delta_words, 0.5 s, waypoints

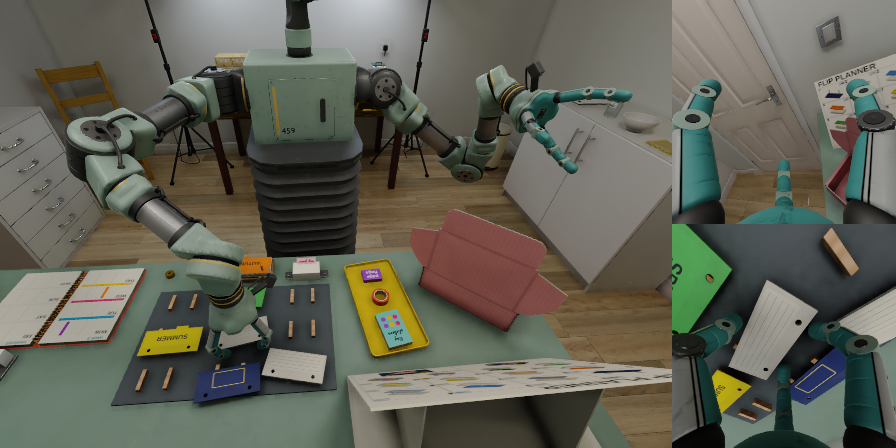R -191 607 344, 0 100 0, 27 0 -96, 77, tips 0 -60 147, 34 20 147, -34 20 147. L 442 234 534, 29 7 -96, -95 -7 -29, 142, tips 0 82 147, 71 -41 147, -71 -41 147. Base. Camera 627, 1 64 77, 100 -1 0

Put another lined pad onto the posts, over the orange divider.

R left 1 tipaway 0 close 17t500509500i493495500m508495500 L right 0 tipaway 0 B500500500
